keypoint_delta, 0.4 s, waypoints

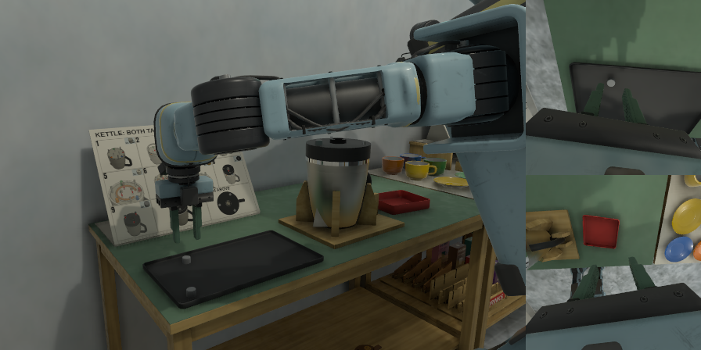R 467 93 1238, 0 100 -1, 71 0 71, 54. L -164 330 829, 0 100 -1, 90 0 44, 34. Base. Camera 395, 0 23 97, 100 0 0

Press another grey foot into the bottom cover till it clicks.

R500500500 L500505499503500503495499498
